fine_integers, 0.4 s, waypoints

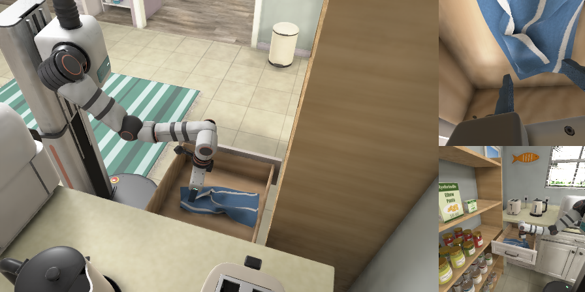R 460 -208 788, -21 9 -97, -4 -100 -9, 82. Camera 581 -949 1699, -4 71 -70, 100 8 3
46026,-20801,78841,-30335,433,3266,8182

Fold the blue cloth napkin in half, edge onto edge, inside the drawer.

45918,-20724,76720,-30255,-189,3222,8182
